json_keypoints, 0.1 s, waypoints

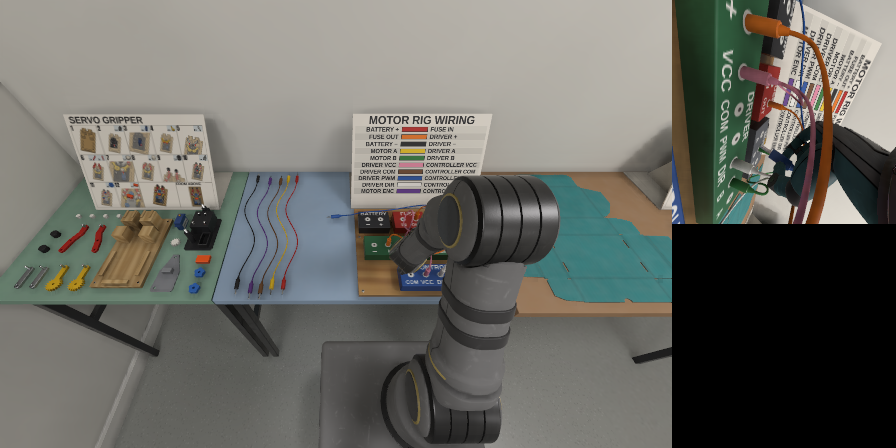R 455 -130 105, 16 -84 -52, 99 15 8, 0, tips 16 32 90, 15 51 91, 5 38 52. Base. Head 0 52. Camera 14 159 702, 62 0 -79, 0 -100 0
{"arm": {"points": [434.9, -29.9, 167.6, 444.7, -131.7, 104.0, 464.4, -128.8, 105.5], "thumb": [16.5, 31.6, 90.0], "index": [15.1, 50.5, 90.9], "middle": [5.2, 37.8, 52.4]}, "base": [0.0, 0.0, 0.000], "head": [-0.001, 0.907]}

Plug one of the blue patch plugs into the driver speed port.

{"arm": {"points": [431.6, -28.1, 136.1, 441.1, -131.8, 75.6, 460.8, -128.8, 76.9], "thumb": [16.2, 39.2, 86.3], "index": [16.1, 42.5, 87.9], "middle": [5.2, 37.8, 52.3]}, "base": [-0.2, -0.8, 0.000], "head": [-0.005, 0.908]}
